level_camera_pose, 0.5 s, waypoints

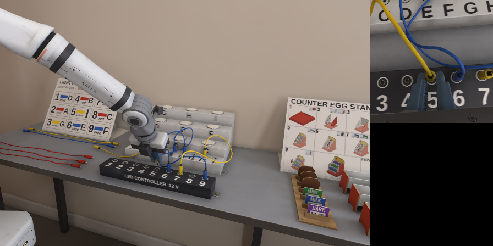R -83 343 723, 17 84 51, 95 0 -31, 12. Base. Camera 427, 1 29 96, 100 -3 0
R479586431517584551595500469012 B500500500

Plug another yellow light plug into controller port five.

R479590431517584551595500469000
